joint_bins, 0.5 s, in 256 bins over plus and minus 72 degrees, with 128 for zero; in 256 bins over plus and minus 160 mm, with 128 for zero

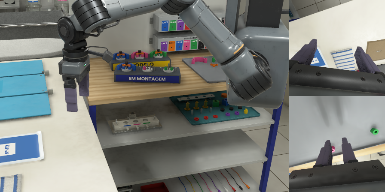R joints 36 142 -103 101 -33 31 -49, -75 -716 74, 0 0 -100, -95 -32 0, 27. L joints 138 -6 126 78 74 53 -153, 529 414 306, 0 0 -100, 0 100 0, 94. Torso joints 380. Base. Camera 190 1344 770, 14 -90 -42, -99 -17 2

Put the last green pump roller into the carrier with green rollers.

141 124 105 103 131 138 123 73 128 128 128 128 128 128 128 255 128 128 128 128
